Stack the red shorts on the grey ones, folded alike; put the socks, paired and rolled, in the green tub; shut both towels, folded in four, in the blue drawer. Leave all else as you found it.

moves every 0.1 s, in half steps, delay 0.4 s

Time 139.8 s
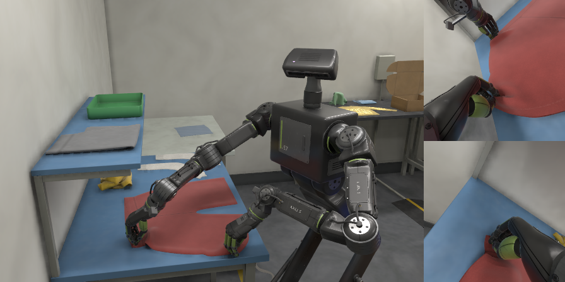C519 R432684525500600500400500509000t514554618i522556623m504554622r488561622l472563609e493631592 L517685513500600500599500516000t514442616i526441625m503446623r488447622l472445609e597639464

R495502504t500484500m501512501l500506500
R495502504t500485500i500508500m501513501r500506500l500506500
R495502504t499488500i502498501m501512501r500504500
R496502502t499488500i502495501m500513501r500505500l500505500
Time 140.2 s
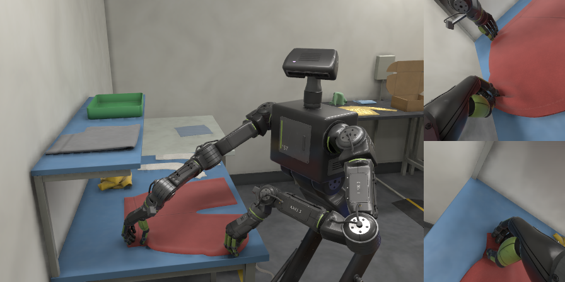C519 R431683525500600500400500509028t515528624i520575624m504567624r487568622l472570609e493630591 L517685513500600500599500516000t514442616i526441625m503446623r488447622l472445609e597639464

R496502502t500497500i501498501m500506501r500501500l501500500
R495502504t500506500i500499500m499502501r500499500
R495502504t500503501m499502501r500501500l500501500
R495502504t500505501i500497500m499501501r500499500l500500499
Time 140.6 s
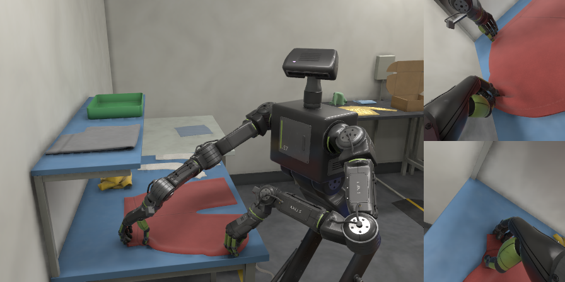C519 R429683525500600500400500509050t515514624i520583625m505576624r487574622l472576609e493630591 L517685513500600500599500516000t514442616i526441625m503446623r488447622l472445609e597639464

R495502504t500501500i500499500m500502501r500502500l500502500
R495502504t500498500i500502500m500505501r500506500l500505500
R495502504t500495500i500505500m500506501r500509500l500509500
R495502504t500494500i500505500m500507501r500508500l500508500
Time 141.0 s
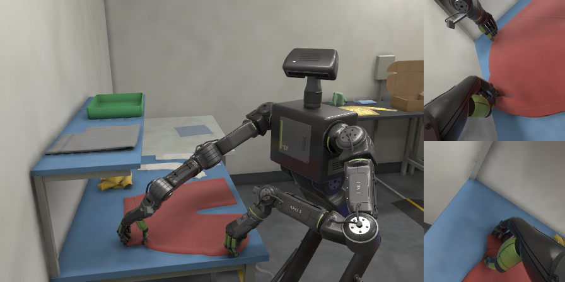C519 R428683525500600500400500509049t515515624i521580625m504578624r487575622l473577610e493629590 L517685513500600500599500516000t514442616i526441625m503446623r488447622l472445609e597639464

R495502504t500492500i500505500m500510501r500507500l500507500
R495502504t500492500m500511501r500504500
R498502503500500497500t501492500m500511501
R498504503497500493500t501493500m500510501
